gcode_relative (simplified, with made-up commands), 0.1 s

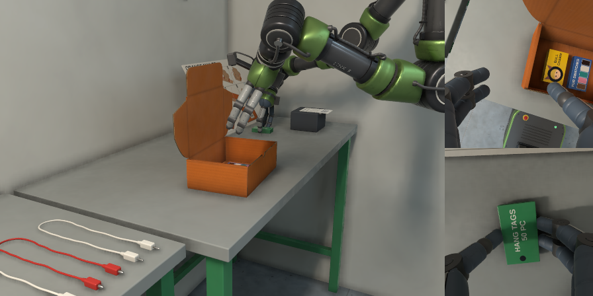R 649 -308 19, 16 1 -99, 6 -100 0, 38, tips 0 -26 145, 12 28 147, -12 29 146. L 426 339 195, 42 8 -90, 24 -97 3, 69, tips 0 44 145, 12 -43 147, -12 -43 147. Base. Camera 31 1138 387, 46 -84 -28, -88 -48 -1

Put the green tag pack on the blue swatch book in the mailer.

T1 G91 G1 X-0.1 Y-0.1 Z15.6 A0.0 B0.0 C0.0 S22.5
T1 M100 (index) 0.0 -1.1 -0.3
T1 M100 (middle) 0.0 -0.9 -0.4
T2 G91 G1 X0.0 Y0.0 Z0.0 A0.0 B0.0 C0.0 S69.6
